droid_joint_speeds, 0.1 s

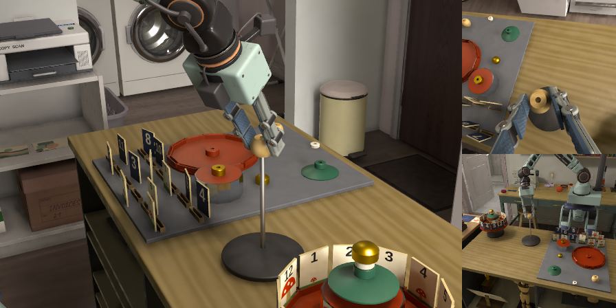R joints 82 46 52 96 -6 42 -67, 518 -304 219, 46 26 -85, 47 -88 -1, 36. Torso joints 399. Base. Camera 119 -1088 582, 37 84 -40, 91 -42 -3

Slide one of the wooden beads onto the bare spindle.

[-0.03, 0.07, -0.05, 0.01, -0.03, -0.08, -0.02, 0.81, 0.000, 0.000, 0.000, 0.00]
